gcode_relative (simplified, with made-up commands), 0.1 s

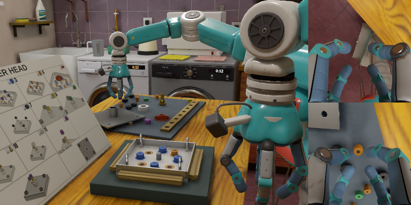R 476 -588 61, 0 1 -100, -19 -98 -1, 27, tips 0 -20 123, 21 0 123, 0 20 123, -20 0 123. L 379 302 146, 1 0 -100, 88 -47 1, 38, tips 0 25 123, 25 0 123, 0 -26 123, -25 0 123. Base. Camera 606 666 383, -20 -94 -27, -98 21 -1

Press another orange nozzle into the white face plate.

T1 G91 G1 X0.0 Y0.0 Z0.0 A0.0 B0.0 C0.0 S27.4
T2 G91 G1 X0.0 Y0.0 Z0.0 A0.0 B0.0 C0.0 S38.0
